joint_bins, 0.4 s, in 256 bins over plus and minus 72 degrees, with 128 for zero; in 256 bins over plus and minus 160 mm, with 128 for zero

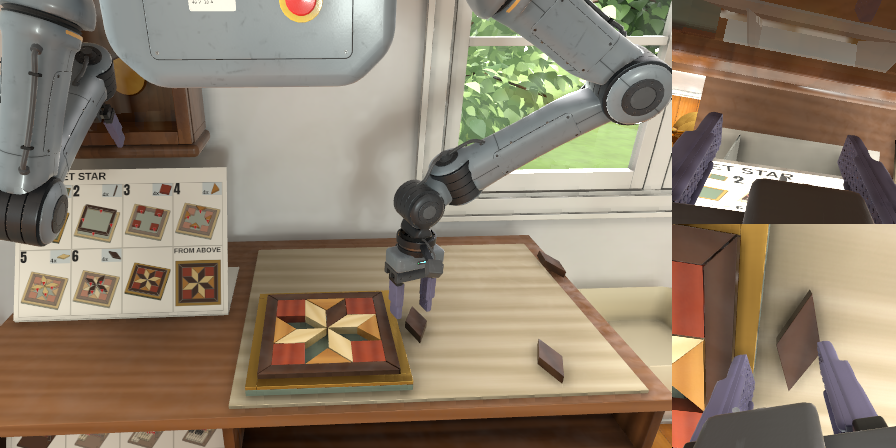R joints 2 63 -78 123 -25 -58 87, 95 -245 59, 0 0 -100, 33 -94 0, 52. L joints -18 14 8 144 84 -105 -77, 336 379 323, 56 0 -83, 0 -100 0, 94. Torso joints 567. Base. Camera -678 -65 595, 90 -5 -42, -5 -100 0

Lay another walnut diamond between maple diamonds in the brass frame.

128 130 127 126 132 131 122 142 128 128 128 128 128 128 128 255 128 128 128 128
